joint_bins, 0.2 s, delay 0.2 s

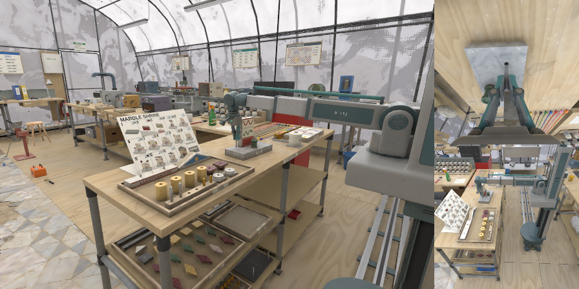R joints -6 93 131 133 -11 -95 99, 766 28 970, -1 -19 -98, 100 -8 0, 9. Torso joints 661. Base. Camera -16 1086 1294, 64 -72 -27, -75 -66 0

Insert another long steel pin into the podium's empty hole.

128 127 128 128 128 129 128 0 128 128 128 128
